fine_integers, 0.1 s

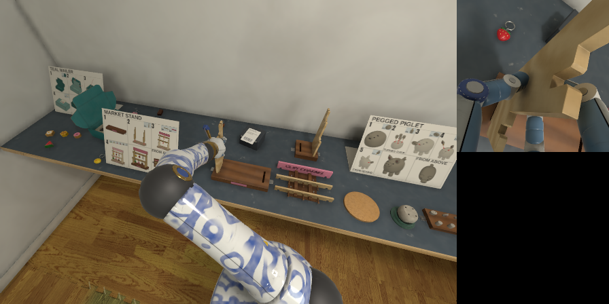R 650 212 949, 76 -17 -63, -21 -98 1, 3, tips 0 -13 146, 5 6 145, -5 6 144. Base. Head 2 48. Camera 19 154 1607, 67 2 -74, 4 -100 0
65049,21245,94926,27323,-2860,12994,251,0,-1284,14571,482,565,14472,-494,564,14409,0,0,0,351,8393

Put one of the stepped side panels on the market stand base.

65059,21164,94398,27329,-2860,12995,3693,0,1814,12381,-2709,-1552,11075,2592,-1546,11216,-8,8,3,353,8394
